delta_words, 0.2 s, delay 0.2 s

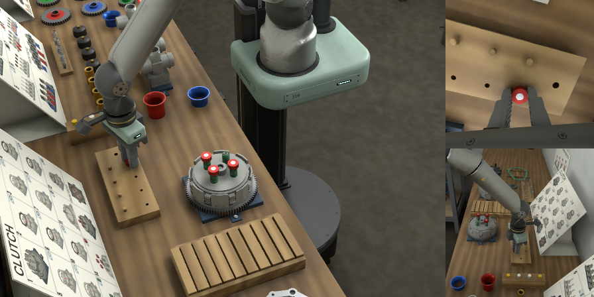R -258 985 1032, 0 100 0, -65 0 76, 21. Base. Camera 1024, -3 68 73, 100 5 0

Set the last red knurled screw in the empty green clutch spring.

R up 11 ccw 11 close 21 B500500500
